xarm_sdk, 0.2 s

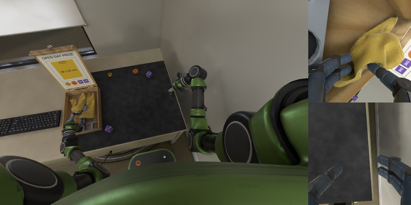R 508 -262 161, 14 0 -99, 0 -100 0, 62, tips 0 -40 145, 12 39 147, -12 39 147. L 517 433 54, 79 -17 -60, 62 26 74, 27, tips 0 23 145, 12 -22 147, -12 -21 147. Base. Head -12 64. Camera 94 -13 938, 43 -9 -90, -21 -98 0
right.set_servo_cartesian([508.5, -261.6, 161.4, -179.8, -8.3, 0.1])
right.set_gripper_position(417)
right.move_thumb(0.0, -40.2, 145.4)
right.move_index(11.5, 38.9, 146.8)
right.move_middle(-11.5, 38.6, 146.5)
left.set_servo_cartesian([517.2, 433.0, 53.6, 128.8, 18.1, 92.1])
left.set_gripper_position(181)
left.move_thumb(0.0, 22.5, 145.1)
left.move_index(11.5, -21.5, 146.6)
left.move_middle(-11.5, -21.3, 146.6)
base.move(0.0, 0.0, 0.0)
head.move(-12.2, 63.9)

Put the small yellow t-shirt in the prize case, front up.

right.set_gripper_position(419)
right.move_thumb(0.0, -40.2, 145.7)
right.move_index(11.5, 39.3, 146.9)
right.move_middle(-11.5, 39.0, 146.6)
left.set_servo_cartesian([515.4, 432.7, 54.9, 128.8, 18.1, 92.1])
left.move_thumb(0.0, 22.6, 145.1)
left.move_index(11.5, -21.4, 146.6)
left.move_middle(-11.5, -21.2, 146.6)
base.move(0.1, -0.1, 0.0)
